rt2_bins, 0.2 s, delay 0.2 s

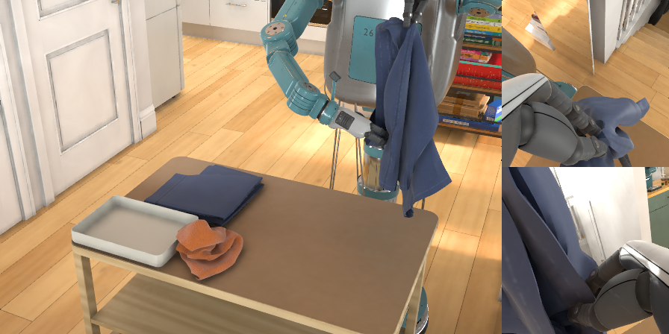R 466 99 1134, -64 55 -53, 66 75 -1, 0, tips 15 39 125, 22 50 125, 4 50 126. L 415 122 1409, 64 0 -77, 72 -34 60, 0, tips 17 -36 126, 22 -52 126, 4 -49 126. Base. Camera 1934 425 1829, -80 -38 -47, -43 90 0

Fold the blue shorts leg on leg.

0 128 128 128 128 128 128 255 128 128 128 128 128 128 128 128 128 128 128 128 128 128 128 255 128 128 128 128 128 128 128 128 128 128 128 128
